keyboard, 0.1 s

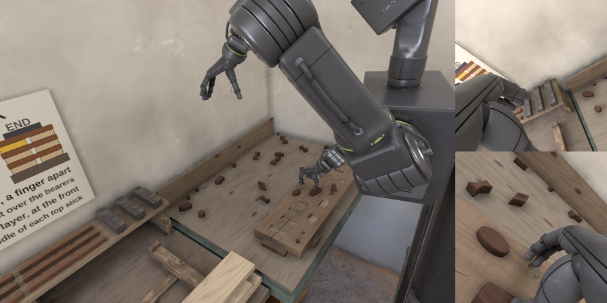R 278 753 1001, -3 100 3, -69 -5 72, 46, tips 11 12 103, 20 70 105, 6 70 105, -8 34 55, -18 33 50. L -39 229 762, 0 100 0, 91 0 -42, 81, tips 13 10 103, 18 -89 104, 3 -90 105, -11 -90 102, -24 -88 86. Base. Camera 837, -5 47 88, 99 11 0

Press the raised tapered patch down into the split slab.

R> d1 s1 z8
